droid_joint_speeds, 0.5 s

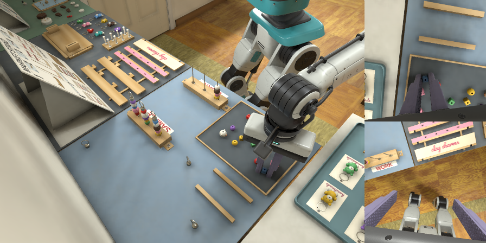R joints 105 0 -78 88 104 -102 90, 366 69 262, 0 0 -100, 0 -100 0, 128. L joints 42 76 -46 67 81 -84 30, 406 619 16, -1 0 -100, 67 -74 0, 16. Torso joints 346. Base. Camera 650 843 565, -13 -63 -77, -95 30 -8

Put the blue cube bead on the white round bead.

[0.00, 0.00, 0.00, 0.00, 0.00, 0.00, 0.00, 0.00, 0.03, 0.00, -0.04, 0.00, 0.01, 0.01, 0.00, 0.94, -0.001, 0.000, 0.000, 0.000]
